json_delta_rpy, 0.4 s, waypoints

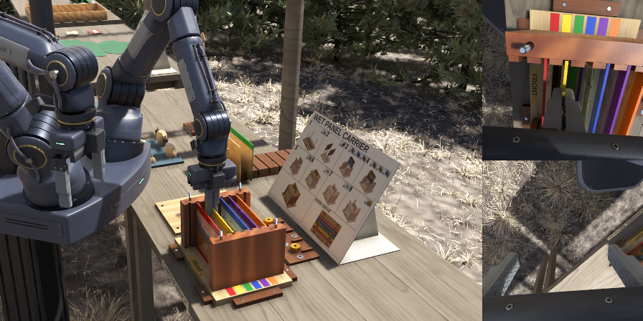R 269 -372 1141, 0 0 -100, 0 100 0, 110. L 401 -12 925, 0 0 -100, 76 65 0, 2. Base. Camera 800 -1221 1629, -24 88 -41, 96 27 2

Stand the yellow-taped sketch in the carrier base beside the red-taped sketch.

{"right": {"position": {"x": -0.2, "y": 0.2, "z": 0.0}}, "left": {"position": {"x": 0.7, "y": 0.0, "z": -5.8}, "rotation": {"roll": 0.0, "pitch": 0.0, "yaw": -0.1}, "grip": 0.14}, "base": {"forward": 0.0, "left": 0.1, "turn_left": 0.0}}
